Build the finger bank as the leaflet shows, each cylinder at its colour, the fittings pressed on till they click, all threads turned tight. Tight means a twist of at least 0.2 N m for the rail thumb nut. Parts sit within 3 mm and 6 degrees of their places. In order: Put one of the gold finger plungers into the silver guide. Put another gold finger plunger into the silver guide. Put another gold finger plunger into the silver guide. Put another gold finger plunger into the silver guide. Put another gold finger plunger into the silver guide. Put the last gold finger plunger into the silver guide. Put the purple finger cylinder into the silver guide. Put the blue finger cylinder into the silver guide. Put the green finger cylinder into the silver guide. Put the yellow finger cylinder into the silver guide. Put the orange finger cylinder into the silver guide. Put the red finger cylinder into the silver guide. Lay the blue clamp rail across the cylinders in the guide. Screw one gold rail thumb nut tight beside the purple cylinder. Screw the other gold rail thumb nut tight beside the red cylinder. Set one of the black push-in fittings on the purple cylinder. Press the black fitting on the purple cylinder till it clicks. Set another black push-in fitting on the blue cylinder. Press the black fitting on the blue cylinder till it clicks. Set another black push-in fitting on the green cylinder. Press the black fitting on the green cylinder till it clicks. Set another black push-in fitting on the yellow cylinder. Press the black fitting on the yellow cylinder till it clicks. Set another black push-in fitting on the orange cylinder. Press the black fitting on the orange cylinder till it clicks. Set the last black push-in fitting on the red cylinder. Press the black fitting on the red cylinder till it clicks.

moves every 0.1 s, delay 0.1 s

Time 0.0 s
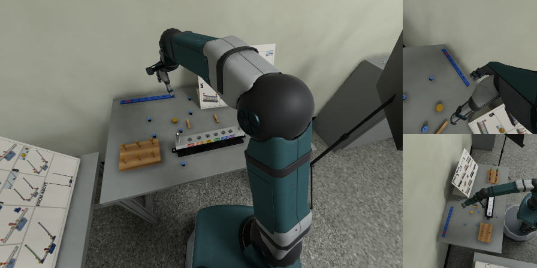C553 R460602386499600500450500587096t515488623i521606624m504606625e523541287 E505553

hold
Rm500498500
Ri498500500m500481499
Ri496500500m500456485
Ri495500500m501445462
Rm502459456
Ri498500500m502482469
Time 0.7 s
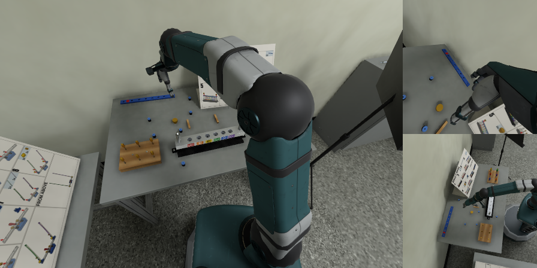C553 R460602386499600500450500587073t515488623i516605624m505548591e523541287 E505553

Rm501496487
Rm500499494
Rt500501500i499499500m500500495
R499502493500499500500t500511501i499489501
R496506482500497500500t500514501
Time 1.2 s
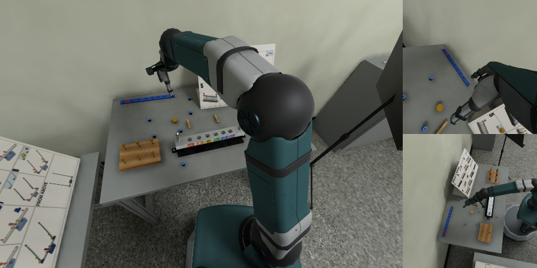C553 R460603385499600500449500586066t515491624i515601625m506544575e523541286 E505553

R492510470500495500500t500515501i500486501
R489514460500494500500t500513500i501487500
R488516454500493500500t500513500i501487500
R488516452500492500500t500513500i500488500
R487516451500492500500t500512500i500488500
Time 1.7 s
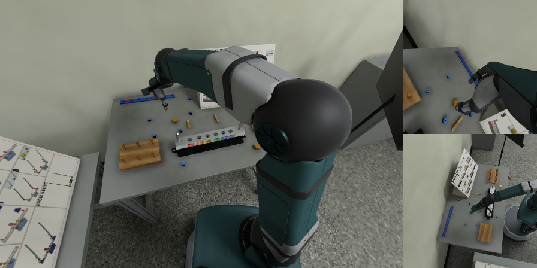C553 R455610365500600501440499580034t515513624i516580625m506544574e527536275 E505553

R487517451499492500500t500510500i500488500
R487518451499492500500t500509500i500488500
R487519452499491500500t500509500i500493500
R487522453500491500500t500508500i500495500
R487526456500491500500t500504500i500497500
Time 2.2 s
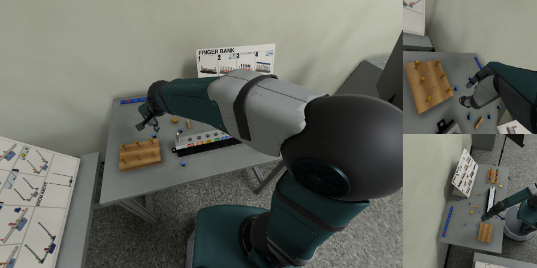C553 R449620340500600501428499569012t515527625i516566625m506544574e531533266 E505553

R489527465499493500500t500501500
R493527477499495500500t501508498i501490498m500500499
R496519489t500501500i500498500m500500501
R498508495i499501500m500500501
hold
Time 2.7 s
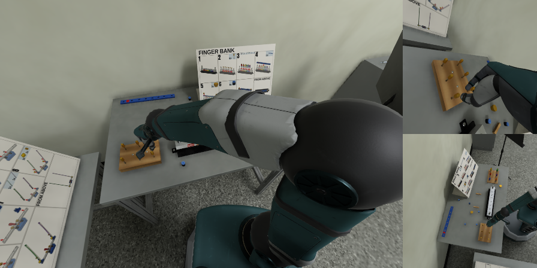C553 R446631329500600500423500564006t516531624i516561625m506544574e529534265 E505553

hold
R500502500
R500511499i500501500
R500519498
R499521499
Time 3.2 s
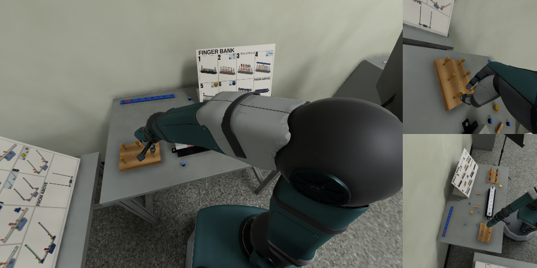C553 R446635329500600500423500564008t515530625i515563625m506544575e527534267 E505553

R500518499
R500511500
hold
R500500500
hold
Rt499506500i500496500
R501500500500499499500
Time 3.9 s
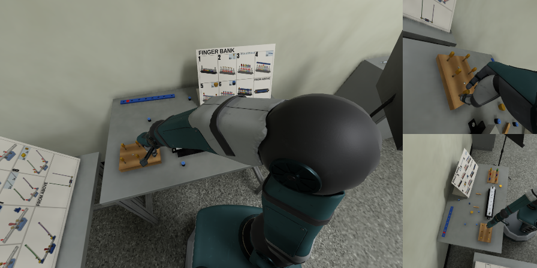C553 R446640329500600500423500564008t515530625i515563625m506544575e525535269 E505553

R501500499t500506500i500496500
R501500499500500500500t500505500i500496500
Rt500503499i500498499m500500499
R500500500t501507497i501493497m500500497
Rt501512495i502488495
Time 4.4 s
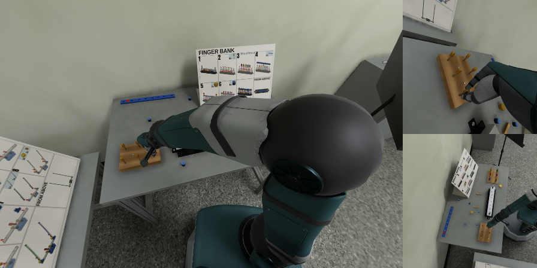C553 R446640328500600500423500563001t515536625i516559625m506544574e525535268 E505553

Rt502513496i502488496m500500497
R500498500m500500497
R500491500t502512496m500500497
R501484500t501507498i501493498m500500497
R508477500500501500500t501504499i501496499m500500497
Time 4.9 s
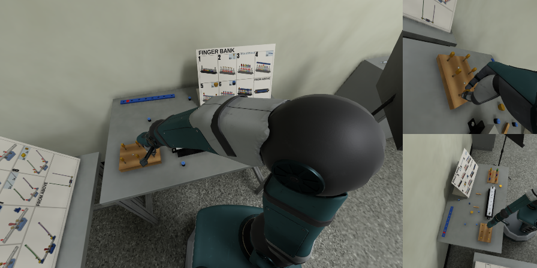C553 R446638328500600500423500563000t515537624i516558625m506544570e527534267 E505553

R517473502500503500500m500500497
R531475504500506500500m500500497
R543480505500508500500t501505498i501495498
R549485507500510500500
R550487509500511499500t501507498i500493498m500500498
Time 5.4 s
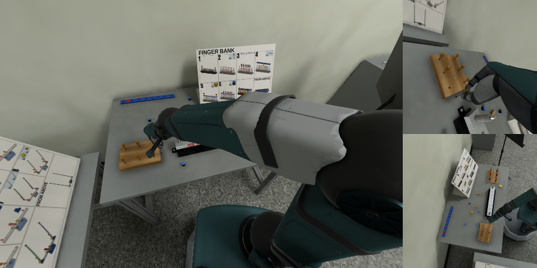C553 R460626330499600500429499570000t515536624i517559625m506544566e541532256 E505553

R551489512500512499500t501508498i500492498
R552491514500512499500t501509497i501491497m500501498
R552492516500513499500t502511496i502490496
R552492518500514499500t502512496i502489496
R552493519500515499500
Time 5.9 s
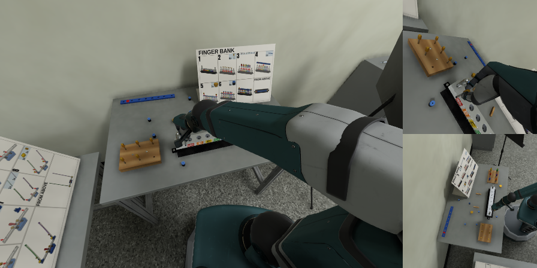C553 R486621336499600500447500585000t515537624i516558625m507545563e548533244 E505553

R552494521500515499500
R552494523500515499500
R551495524500515499500
R551497526500515499500
R550499527500515499500
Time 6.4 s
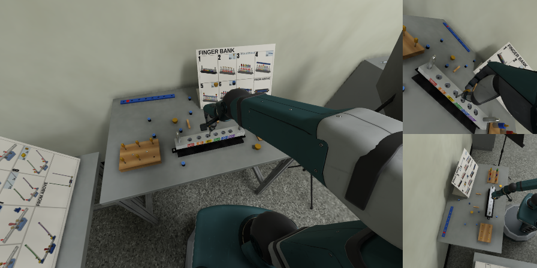C553 R511617346499600500472500596000t515537624i516558625m507545563e546533242 E505553

R548503527500514499500
R543507524500512499500
R529511517500507499500
R516513509501504499500
R508512504t502509497i501491497
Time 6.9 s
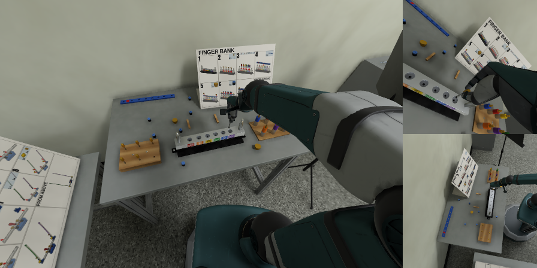C553 R529621357500600499491501600000t515537624i516558625m507545563e543532249 E505553

R505509501t501505498i500495498
Rt501504499i500496499
R501501500m500499501
hold
Rm500499502
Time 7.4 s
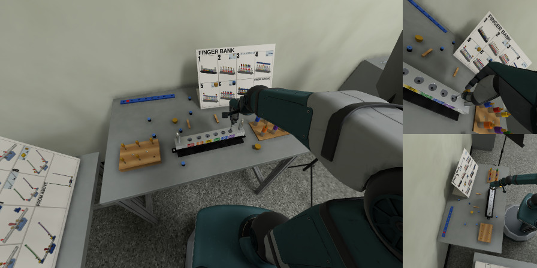C553 R530624358500600500492500600000t515536624i516559625m507544564e543532251 E505553

R500501500
R500503500
R500505500
R499505500
R499505500
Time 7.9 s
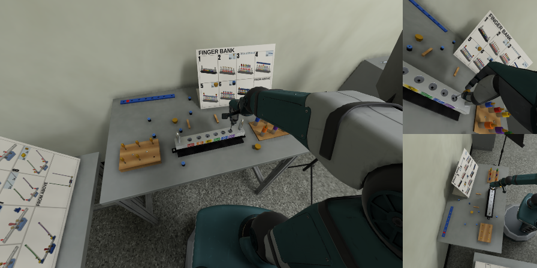C553 R530625358500600500492500600000t515536624i516559625m507544565e543532251 E505553

R500506500
R500506500500500500500
R500504500
R500503500
R500503500
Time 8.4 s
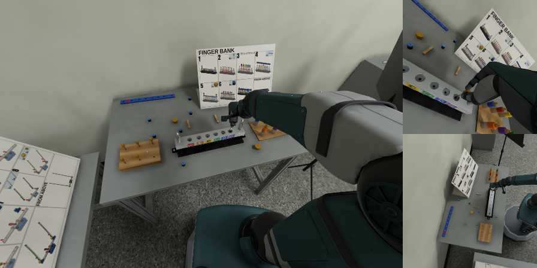C553 R530628358500600500492500600000t515536624i516559625m507544565e543532253 E505553

R500503500
R500503500
R500503500
R500504500
R500505499
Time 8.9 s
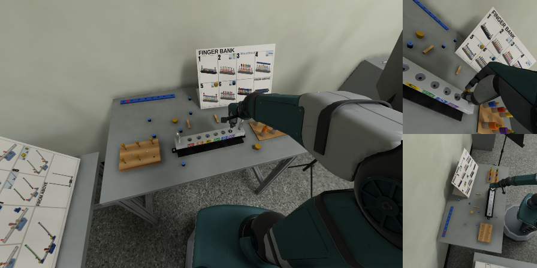C553 R530630358500600500492500600000t515536624i516559625m507544565e543532254 E505553

R500505499
R500505500
R500505500
R500505500
R500505500
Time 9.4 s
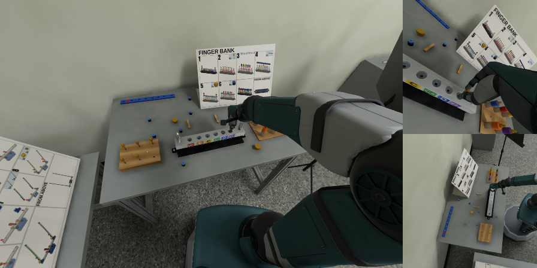C553 R530633358500600500492500600000t515536624i516559625m507544565e543532256 E505553

R500506500
R500506500
R500506499
R500506499
R500505500
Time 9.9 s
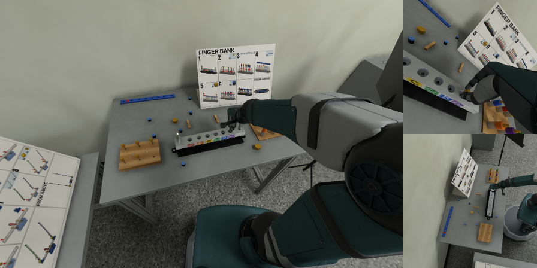C553 R530636357500600500492500600000t515536624i516559625m507544565e542532258 E505553

R500505500
R500505499
hold
R500501500
hold
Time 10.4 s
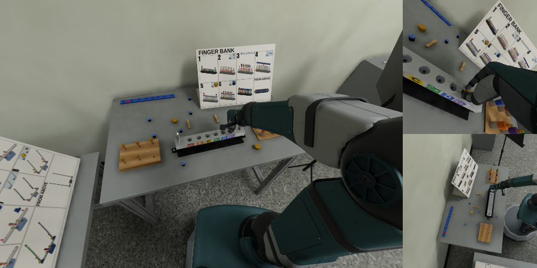C553 R530638357500600500491500600000t515536624i516559625m507544565e542532259 E505553

hold
Rt500503499
Rt500501500i500499500
Rt500499500i500501500
Rt500497500i500503500
Rt500497500i499503500
Rt500497500
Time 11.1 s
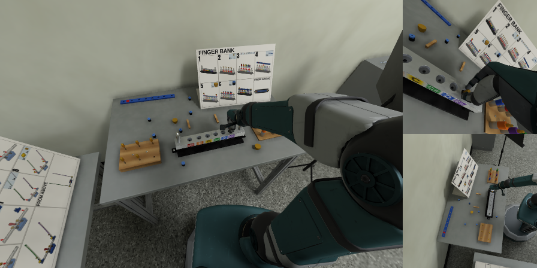C553 R530638357500600500491500600003t515534624i516561625m507544565e542532259 E505553

Rt500497500m500500502
Ri500501500m500501504
R500499500m500500504
R500493500m500500504
R498487501500499500500
